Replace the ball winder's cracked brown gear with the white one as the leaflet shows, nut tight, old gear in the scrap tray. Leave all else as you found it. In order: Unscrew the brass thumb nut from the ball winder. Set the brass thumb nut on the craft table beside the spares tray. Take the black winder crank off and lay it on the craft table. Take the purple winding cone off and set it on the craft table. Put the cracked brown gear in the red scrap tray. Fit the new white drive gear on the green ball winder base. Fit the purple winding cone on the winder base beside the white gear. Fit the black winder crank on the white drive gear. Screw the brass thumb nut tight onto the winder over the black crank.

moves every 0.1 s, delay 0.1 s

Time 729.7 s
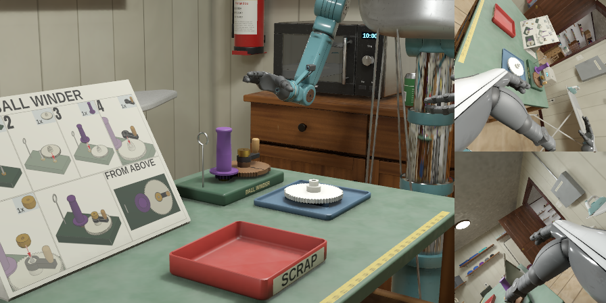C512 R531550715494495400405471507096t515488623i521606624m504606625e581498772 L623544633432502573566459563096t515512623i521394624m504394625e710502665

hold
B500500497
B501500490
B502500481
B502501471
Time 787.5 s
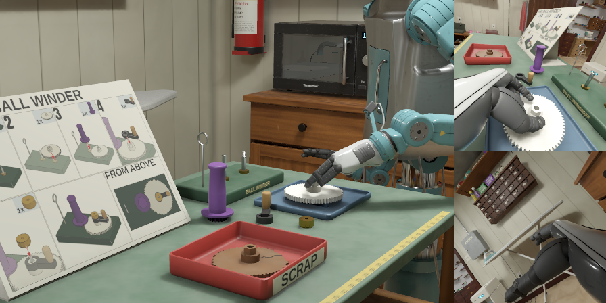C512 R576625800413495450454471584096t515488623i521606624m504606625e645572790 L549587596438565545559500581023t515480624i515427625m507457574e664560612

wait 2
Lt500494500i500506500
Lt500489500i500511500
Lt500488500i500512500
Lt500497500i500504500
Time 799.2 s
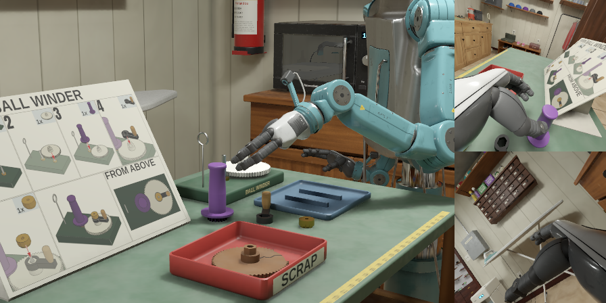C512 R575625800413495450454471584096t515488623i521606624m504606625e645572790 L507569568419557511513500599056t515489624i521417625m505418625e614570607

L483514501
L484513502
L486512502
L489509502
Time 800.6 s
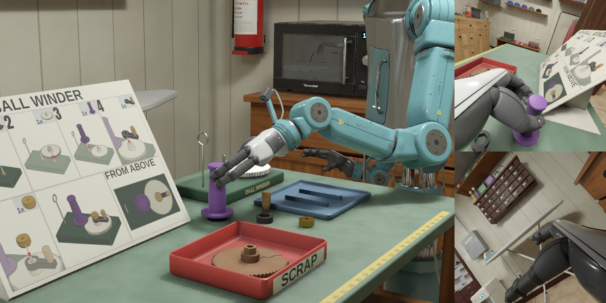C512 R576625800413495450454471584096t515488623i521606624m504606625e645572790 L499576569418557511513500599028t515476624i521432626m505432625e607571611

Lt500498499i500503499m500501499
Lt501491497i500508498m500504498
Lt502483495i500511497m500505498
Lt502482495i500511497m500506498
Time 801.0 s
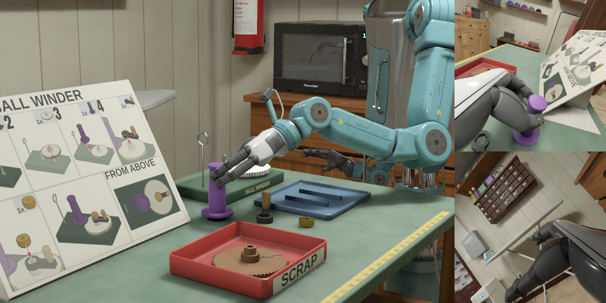C512 R576625800413495450454471584096t515488623i521606624m504606625e645572790 L499576569418557511513500599026t515475624i521434625m505433625e607571611

L500493500t501481495i500513496m500507498
L501482501e499495491
L505469507500503500500e503494487
L512462518500508500500e510494485
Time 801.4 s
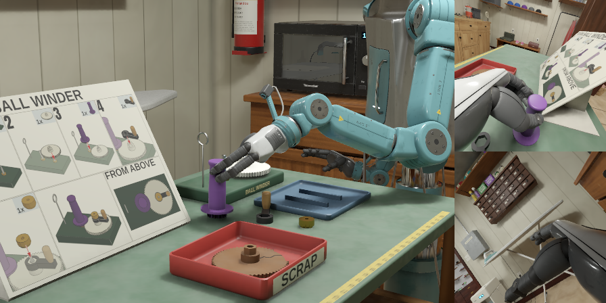C512 R575625800413495450454471584096t515488623i521606624m504606625e645572790 L499571569419557511514500599025t515474624i522434625m505434625e608570608

L518459529500512500500e516493485
L522458535500514500500
L521463541500515499500
L517472548500516499500
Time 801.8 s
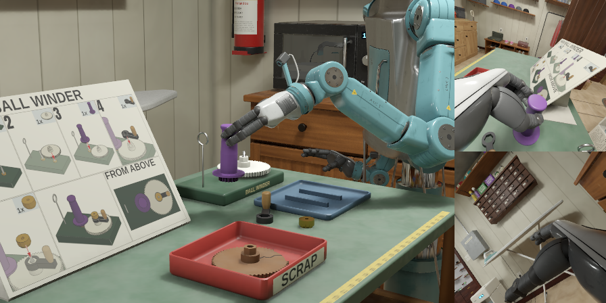C512 R576625800413495450454471584096t515488623i521606624m504606625e645572790 L507554582421557524530500596025t515474624i522435625m505434625e614567602

L509483553500517500500
L499494555500517500500e500500500
L488503549500515500500e493501502
L479507538501513500500t503481495
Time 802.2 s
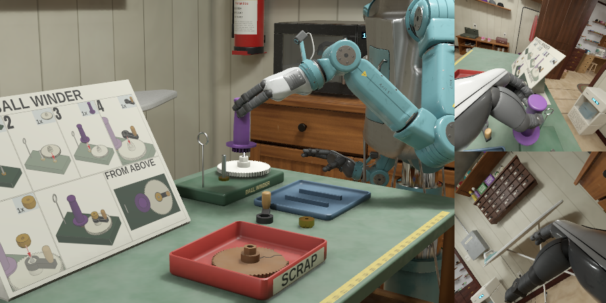C512 R576625800413495450454471584096t515488623i521606624m504606625e645572790 L510549604429558541550501586025t515474624i522435625m505434625e614567602

L477509527501510500500
L481508518500507500500
L487505510500505500500
L494502504
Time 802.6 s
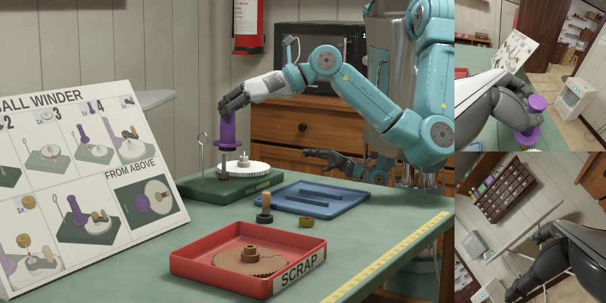C512 R575625800413495450454471584096t515488623i521606624m504606625e645572790 L502552615435558550561500579025t515474624i522434625m505434625e608567604

hold
hold
hold
L500501500
L499503499
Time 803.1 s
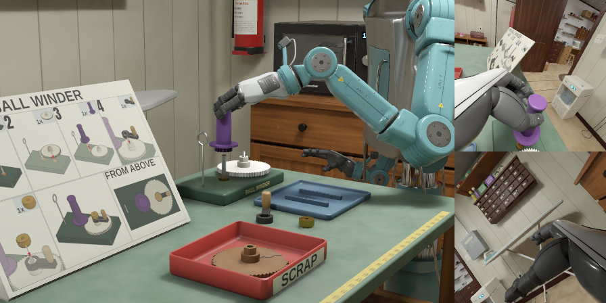C512 R576625800413495450454471584096t515488623i521606624m504606625e645572790 L501552616436557551562500578025t515474624i522434625m505434625e608567604

L499505499
L500505499500500499500
L500505500
L500505500
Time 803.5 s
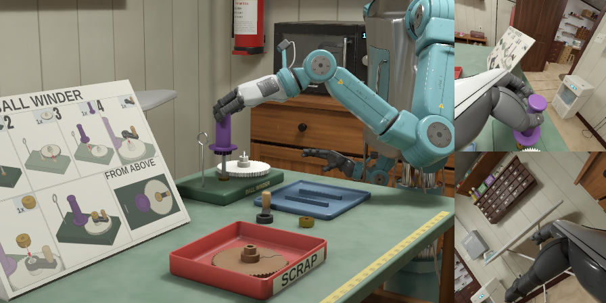C512 R576625800413495450454471584096t515488623i521606624m504606625e645572790 L501554615436558551562499578025t515474624i522434625m505434625e608567604

L500506500
L500506500
L500506500
L500505500
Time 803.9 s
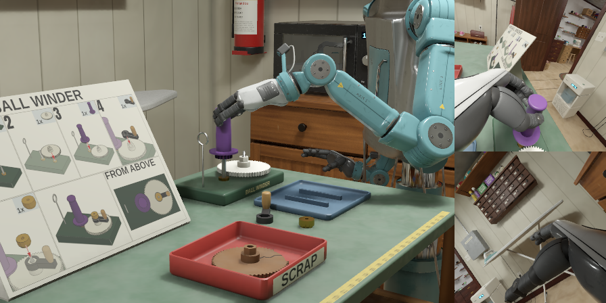C512 R576625800413495450454471584096t515488623i521606624m504606625e645572790 L501557615436558551562499578025t516474624i522434625m505434625e610568605

L500505500
L500506500
L500506500
L500506500
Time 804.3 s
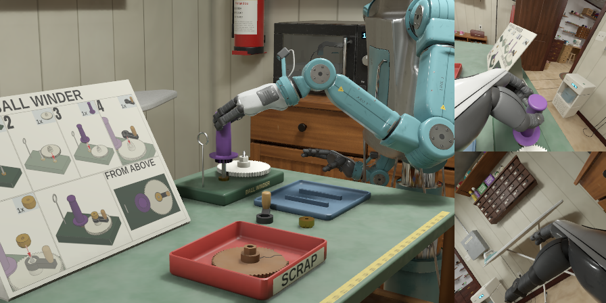C512 R576625800413495450454471584096t515488623i521606624m504606625e645572790 L501559615436558551562499578025t516474624i522434625m505434625e611569605

L500505500
L500505500
L500505500
L500506500
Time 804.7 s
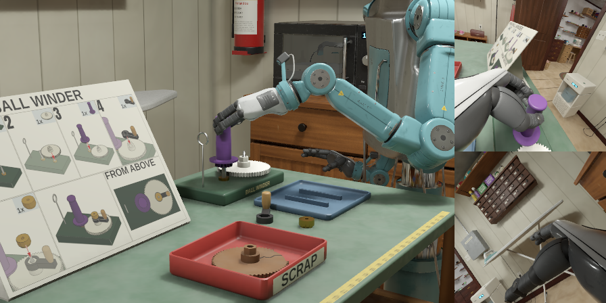C512 R576625800413495450454471584096t515488623i521606624m504606625e645572790 L501561615436558551562499578025t516474624i522434625m505434625e612569606

L500506500
L500506500
L500506500
L500506500
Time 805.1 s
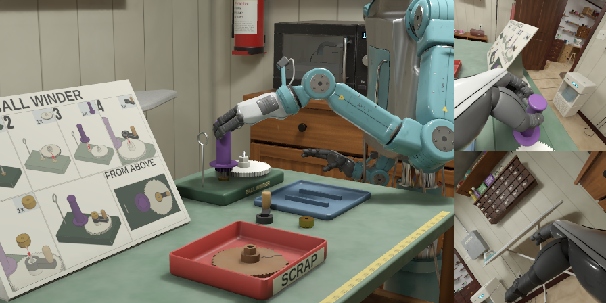C512 R576625800413495450454471584096t515488623i521606624m504606625e645572790 L501564615436558551562499578025t516474624i522434625m505434625e613570607

L500505500
L500505500
L500506500
L500506500
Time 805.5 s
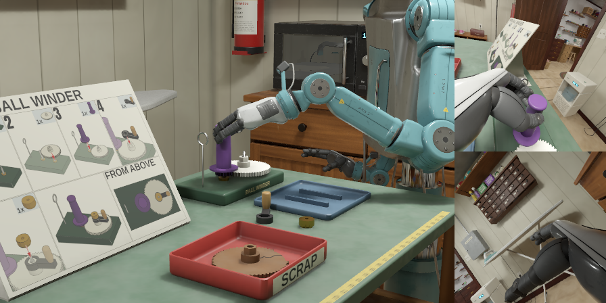C512 R576625800413495450454471584096t515488623i521606624m504606625e645572790 L501566615436558551562499578025t516474624i522434625m505434625e613571608

L500504500
L500502500
hold
hold
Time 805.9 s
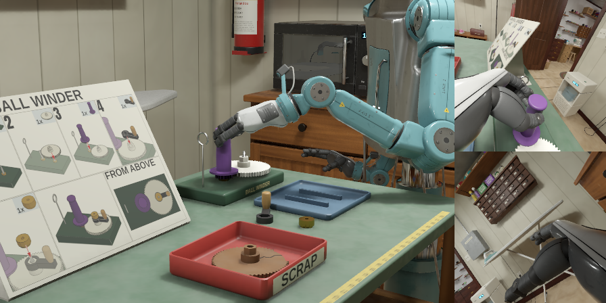C512 R576625800413495450454471584096t515488623i521606624m504606625e645572790 L501567615436558551562499578025t516474624i522434625m505434625e614571608

Lt501490498i499506498m500503499
Lt499500500i499500500m500501500
Lt500501500i500499500m500499500
Lt500501500i501498500m500498500
Lt500501500i501498500m500497500
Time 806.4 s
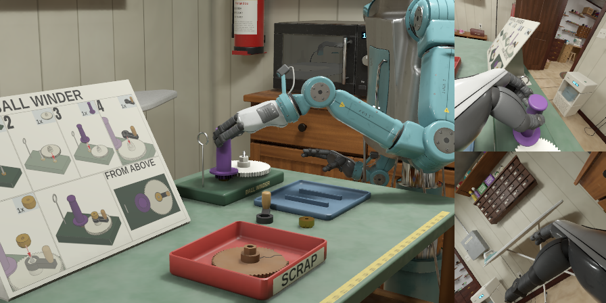C512 R576625800413495450454471584096t515488623i521606624m504606625e645572790 L501567615436558551562499578029t516476624i522433625m505433625e614571608

Lt500502500i500497500m500497500
L500500500t499509500i500491500m500491500
Lt499512500i499487500m500487500
hold
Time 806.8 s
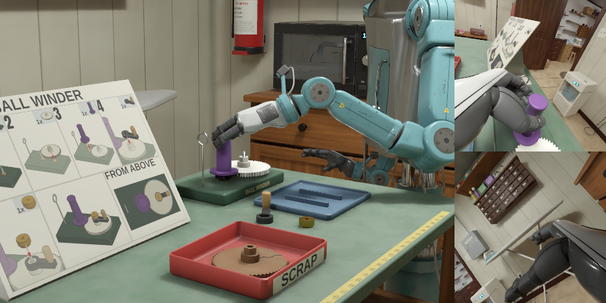C512 R576625800413495450454471584096t515488623i521606624m504606625e645572790 L501568615436558551562499578045t515484625i522424625m504423625e614571608

Lt500505500
Li500498500
hold
L504496497
L511488492
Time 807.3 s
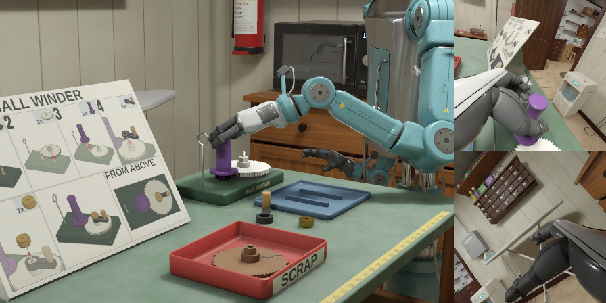C512 R576625800413495450454471584096t515488623i521606624m504606625e645572790 L501568615436558551562499578056t515489625i521418625m504418625e614571608

L517485483498501498500
L520489473494504494500e514478467
L519498463489508488500
L516510454484512482500
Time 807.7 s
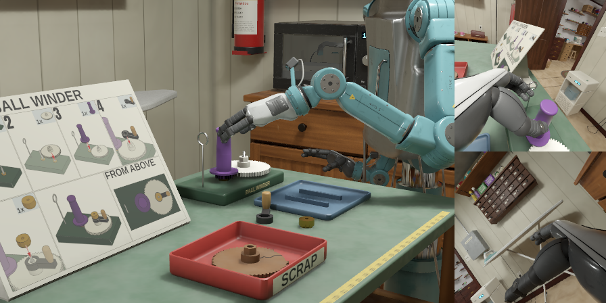C512 R576625800413495450454471584096t515488623i521606624m504606625e645572790 L508563606442564550565500576056t515489625i521418625m504418625e619562595

L514518450481514479500
L513521450479514479500
L513521451477514481500
L513521452476514482500
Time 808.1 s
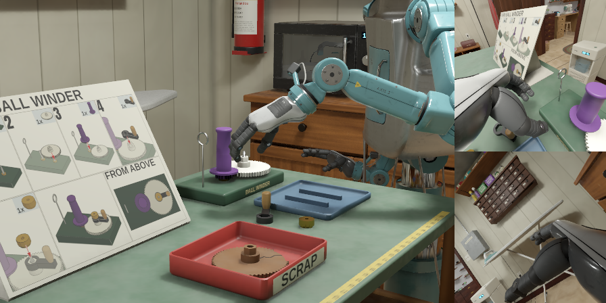C512 R576625800413495450454471584096t515488623i521606624m504606625e645572790 L515572586472589536579500562056t515489625i521418625m504418625e619545581

L512520456478512484500
L510518463481510488500
L509515471484509491500
L507511479487507493500
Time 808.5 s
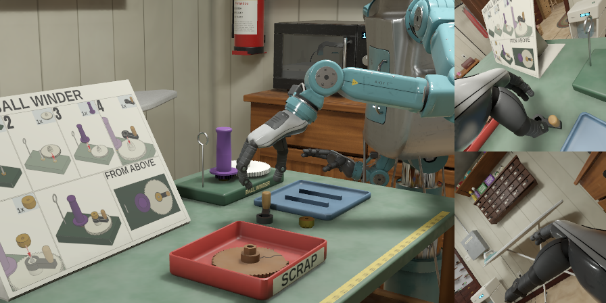C512 R576625800413495450454471584096t515488623i521606624m504606625e645572790 L520580567495599510588500547056t515489625i521418625m504418625e617538577

L504506486492504496500
L501503494
L500501499499500500500
hold
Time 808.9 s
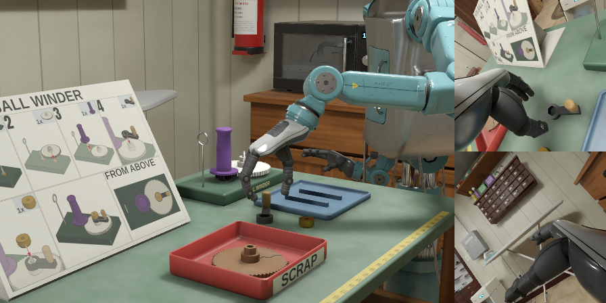C512 R576625800413495450454471584096t515488623i521606624m504606625e645572790 L522582562500600500590500543056t515489625i521418625m504418625e616537577

hold
L498509505500502500500t500497500i500503500m500503500
L497519508500503500500i500502500m500501500
L497523508500503500500t500491499i500505500m500502500
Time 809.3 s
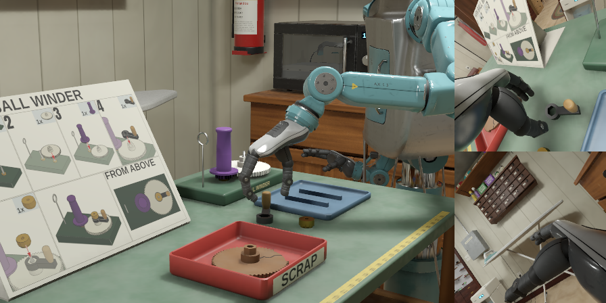C512 R576625800413495450454471584096t515488623i521606624m504606625e645572790 L521585563500600500591500541053t515488625i521420625m504419625e616539578

L498522505t500497500i500503500m500503500
L499519503t500494500i500505500
L499515501t500501500i500501500
L500509501i500499500
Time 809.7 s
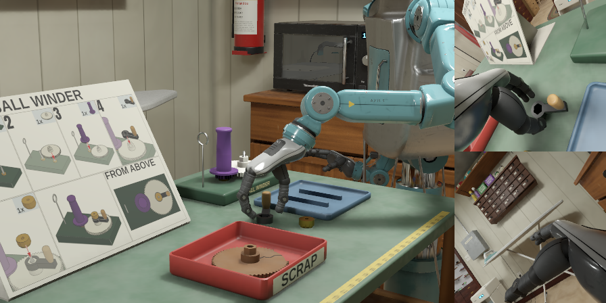C512 R576625800413495450454471584096t515488623i521606624m504606625e645572790 L520593565500600500592500539043t515482624i521424625m504422625e615543580

hold
Li500499500
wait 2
Lt500495500i500505500m500505500
Lt500489500i500511500m500511500
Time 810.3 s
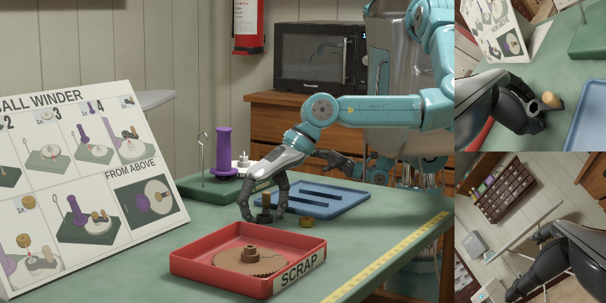C512 R576625800413495450454471584096t515488623i521606624m504606625e645572790 L520595565500600500592500539046t515483624i521423625m504422625e616543580

Lt500489500i500512500m500512500
Lt500490500i500507500m500510500
Lt500502500i500501500m500505500
Lt500496499i500504499m500501499
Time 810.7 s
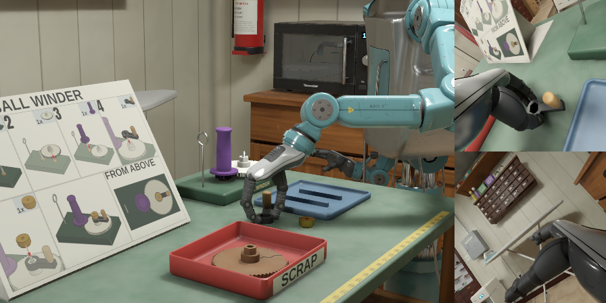C512 R576625800413495450454471584096t515488623i521606624m504606625e645572790 L520595565500600500592500539026t515475625i521433626m504434626e615543580

Lt501485496i499510497m500503498
Lt502475492i499515495m500506497
L500493500t502475492i499516495m500507497
L501481501500501500500t503475492i499517495m500509497
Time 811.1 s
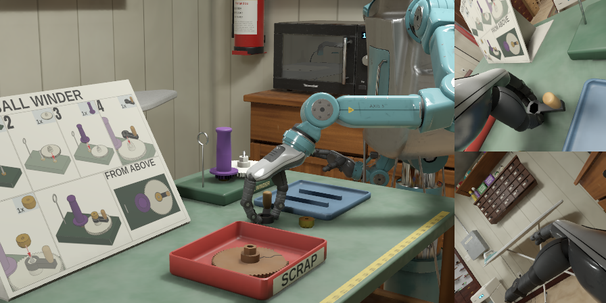C512 R576625800413495450454471584096t515488623i521606624m504606625e645572790 L521595565500600500592500539024t515473624i521434625m504434625e616543580

L509472509500503500500
L522469524500506500500
L524473541500509499500i500517494
L515479554501511499500
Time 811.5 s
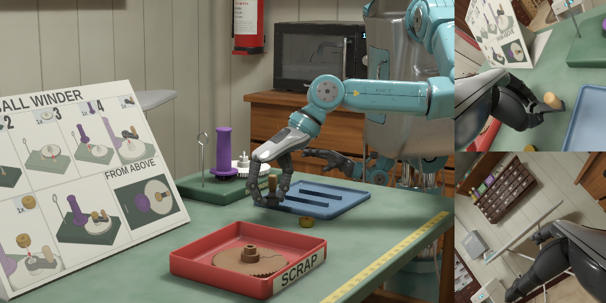C512 R576625800413495450454471584096t515488623i521606624m504606625e645572790 L526584572500600499594501534024t515473624i520435625m504435625e623535575

L502485561501512500500
L493488563501512500500
L489489563501511499500
L488490563501511499500
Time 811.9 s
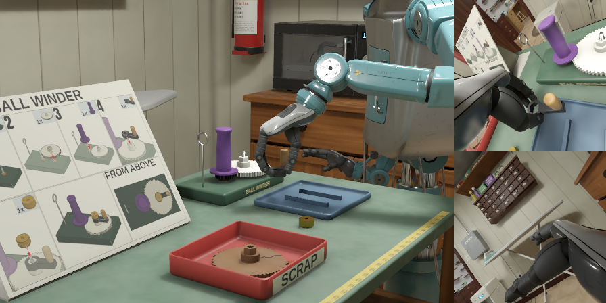C512 R576625800413495450454471584096t515488623i521606624m504606625e645572790 L527577597500600500598500518023t515473624i522435625m504435625e618537576

L487490563500511500500
L485490561500511500500
L479491551501511500500
L471493534501510500500
